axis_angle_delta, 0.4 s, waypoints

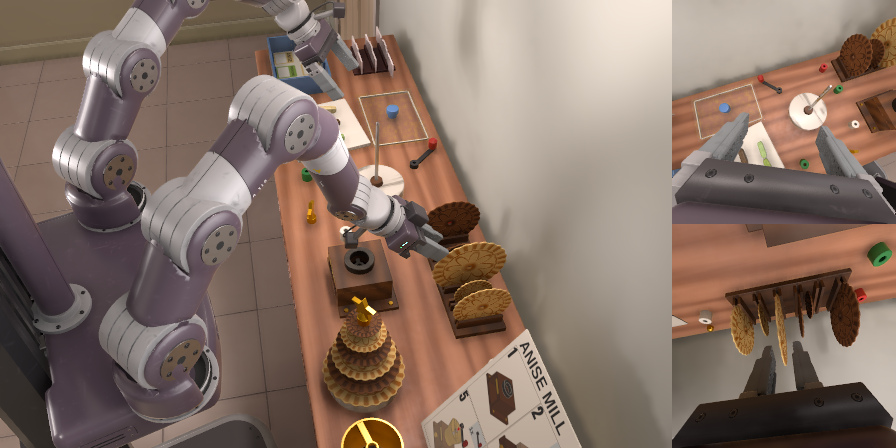R 563 -81 156, 68 -18 -71, 26 97 0, 26. L 590 357 241, 46 -36 -81, -69 -72 -8, 94. Base. Camera 96 -701 1035, 27 63 -73, 90 -43 -3

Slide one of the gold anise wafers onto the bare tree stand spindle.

right position: 0.0 0.0 0.0; rotation: -0.51 -0.86 -0.03 0.3; gripper: 6.8
left position: 0.0 0.0 0.0
base: 0.0 0.0 0.0
